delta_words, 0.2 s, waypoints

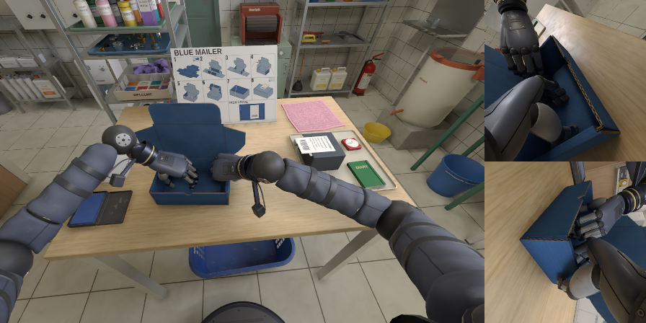R -47 496 399, 0 78 63, -100 0 0, 16, tips 15 34 123, 21 67 125, 4 64 125, -12 62 122, -27 63 109. L -194 517 368, 1 100 10, -100 0 1, 46, tips 15 -16 124, 21 -78 125, 4 -77 125, -13 -78 122, -28 -80 109. Base. Camera 535, 0 74 67, 100 0 0

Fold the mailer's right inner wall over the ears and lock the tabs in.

R right 1 down 1 away 2 tipnear 1 close 15t504522491i500488497m500488495r500499500l500499500 L down 10 away 1 tipaway 0 open 1t501498500i500495501m500500500r500500500l500500500 B500500500
